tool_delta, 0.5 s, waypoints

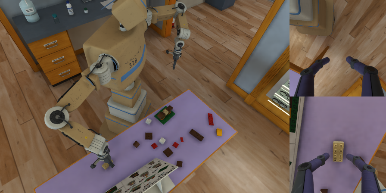R -203 1096 329, 0 100 0, -77 1 63, 44, tips 0 -30 146, 0 30 147. L 268 1054 1108, 0 100 0, 27 0 96, 43, tips 0 31 146, 0 -29 147. Base. Camera 1861, 2 80 60, 100 -2 0

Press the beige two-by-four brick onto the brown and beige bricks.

R500500525500500500484t500508500i500491500 L500500500500500500501t500500500i500500500
